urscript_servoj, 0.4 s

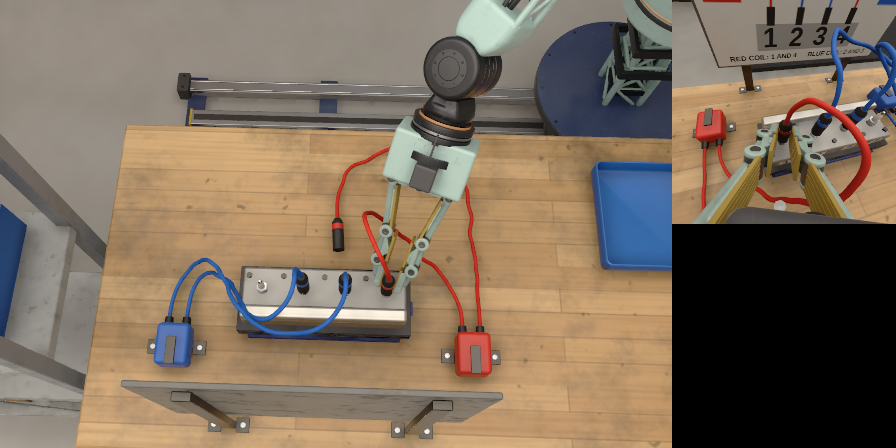R joints 49 49 90 89 20 -111, 822 -733 128, 67 -24 -71, -34 -94 0, 20. Torso joints 146. Camera 1145 -806 1184, -36 -2 -93, -3 100 -1
servoj([0.8549, 0.8503, 1.5666, 1.5607, 0.3525, -1.9306])
rq_move(226)
set_torso([0.146])

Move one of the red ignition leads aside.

servoj([0.8548, 0.8498, 1.5728, 1.5953, 0.3521, -1.9651])
rq_move(197)
